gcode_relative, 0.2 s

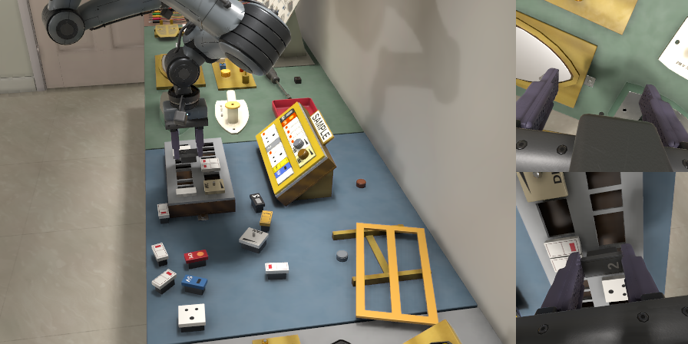R 189 -152 91, 0 0 -100, -100 3 0, 43. L 293 357 152, 10 14 -99, 14 -98 -13, 94. Base. Camera 80 -1340 789, 19 82 -54, 97 -23 0

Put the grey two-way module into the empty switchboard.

T1 G91 G1 X-7.2 Y25.0 Z-4.4 A0.0 B0.0 C-1.1 S30.7
